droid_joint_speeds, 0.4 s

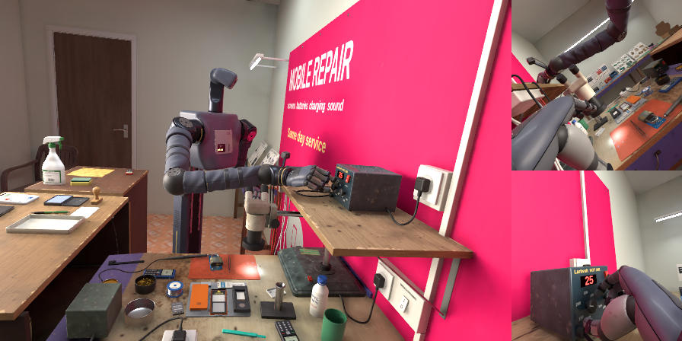R joints 55 39 -55 92 -20 -39 118, 749 -180 410, 80 44 -40, 59 -48 66, 22, tips 15 21 124, 15 73 126, 6 43 74, -10 40 66, -22 39 59. L joints -26 17 -24 133 51 -40 -48, 309 -17 169, 32 -53 -79, -41 67 -62, 96, tips 15 12 123, 21 -106 124, 4 -106 125, -13 -107 122, -28 -104 102. Torso joints 764. Base. Camera 1062 -1046 630, -56 80 -21, 80 59 9

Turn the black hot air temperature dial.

[0.01, -0.03, 0.00, -0.03, -0.01, 0.00, -0.01, 0.78, 0.000, 0.005, 0.000, 0.000, -0.008, 0.000, 0.000, 0.000, 0.000, 0.000, 0.000, 0.000, 0.000, 0.000, 0.000, 0.00, 0.00, 0.00, 0.00, 0.01, 0.00, 0.00, 0.00, 0.000, 0.000, 0.000, 0.000, 0.000, 0.000, 0.000, 0.000, 0.000, 0.000, 0.000, 0.000, 0.000, 0.000, 0.000, 0.000, 0.000, 0.000, -0.002]
